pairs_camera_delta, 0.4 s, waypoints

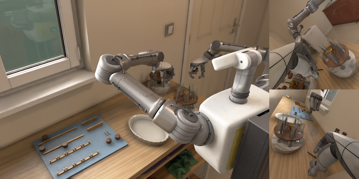R 402 -76 1619, -6 93 36, -99 -2 -12, 16, tips 16 26 122, 18 70 124, 7 47 80, -11 43 71. L 196 -54 1474, 14 73 67, -91 36 -21, 0, tips 19 -45 122, 19 -58 123, 7 -48 73, -11 -45 65. Base. Camera 1799, -1 -84 -54

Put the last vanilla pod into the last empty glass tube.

R: position x=-26 y=+14 z=+6 rotation rx=+3.8 ry=+2.7 rz=-0.1 grip=-8 thumb thumb_x=+1 thumb_y=+8 thumb_z=+0 index index_x=+1 index_y=-3 index_z=+0 middle middle_x=+0 middle_y=+0 middle_z=+1 ring ring_x=+0 ring_y=+0 ring_z=+1 | L: position x=-61 y=+45 z=-76 rotation rx=-12.7 ry=-12.0 rz=-20.0 grip=+1 thumb thumb_x=+0 thumb_y=-2 thumb_z=-1 index index_x=+0 index_y=+1 index_z=+0 middle middle_x=+0 middle_y=+0 middle_z=+0 ring ring_x=+0 ring_y=+0 ring_z=-1 | base forward=+0 left=+0 turn_left=+0.0
